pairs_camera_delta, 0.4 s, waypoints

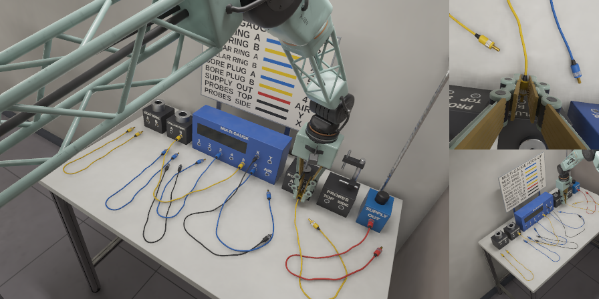R 256 145 984, -8 79 61, -85 -37 37, 13. Base. Camera 754, 8 -78 -62

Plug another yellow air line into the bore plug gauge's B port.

position x=+8 y=-8 z=+11 rotation rx=+0.2 ry=+0.1 rz=-0.1 grip=-13 | base forward=+0 left=+0 turn_left=+0.0
